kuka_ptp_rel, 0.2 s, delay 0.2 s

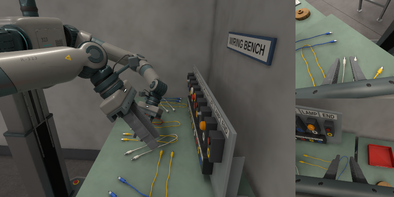R joints 84 72 -86 123 59 -68 56, 622 -392 320, 57 1 -82, 1 -100 0, 34. L joints 65 18 -88 84 102 -64 -68, 514 -86 108, -36 -50 -79, -82 57 1, 34. Torso joints 859. Base. Camera 667 -794 607, -13 91 -38, 99 12 -3

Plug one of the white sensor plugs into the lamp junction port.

R: PTP_REL {A1 0.03, A2 -0.07, A3 0.00, A4 0.06, A5 -0.04, A6 -0.11, A7 0.10}
L: PTP_REL {A1 -1.00, A2 -1.30, A3 -0.06, A4 -2.55, A5 -0.24, A6 -0.55, A7 -2.39}
